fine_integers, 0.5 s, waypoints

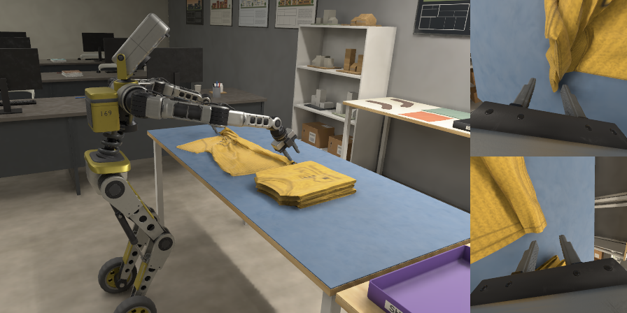R 723 -329 67, 61 0 -79, 79 0 61, 42. L 665 330 36, 47 0 -88, -88 0 -47, 50. Base. Camera -357 -1731 646, 45 83 -32, 88 -47 3
72275,-32902,6719,18360,18412,6283,4238,66470,33044,3593,-19417,19506,-4903,5046,0,0,0

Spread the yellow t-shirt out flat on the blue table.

71733,-32890,7862,18499,18517,6227,5538,66127,32972,4841,-19567,19663,-4656,5041,0,-1,1
